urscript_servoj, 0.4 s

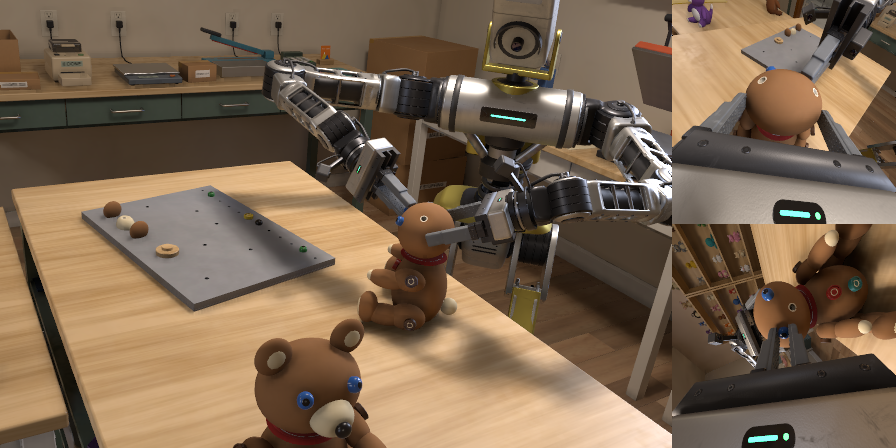R joints 102 67 -106 113 -54 21 54, 500 -140 182, 50 77 -39, -21 -33 -92, 14. L joints 79 19 -72 66 -52 60 -62, 537 -70 172, -7 -90 -43, -100 8 0, 100. Torso joints 357. Base. Camera 1607 17 625, -89 -22 -40, -28 96 8
servoj([1.7820, 1.1778, -1.8467, 1.9770, -0.9482, 0.3612, 0.9381]) # right
rq_move(222) # right
servoj([1.3796, 0.3329, -1.2502, 1.1497, -0.9073, 1.0477, -1.0777]) # left
rq_move(24) # left
set_torso([0.357])
set_base([0.000, 0.000, 0.0000])

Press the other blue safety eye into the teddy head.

servoj([1.7831, 1.1945, -1.8403, 1.9859, -0.9423, 0.3736, 0.9320]) # right
rq_move(255) # right
servoj([1.3749, 0.3249, -1.2412, 1.1325, -0.8942, 1.0670, -1.1011]) # left
rq_move(47) # left
set_base([0.000, 0.000, 0.0002])
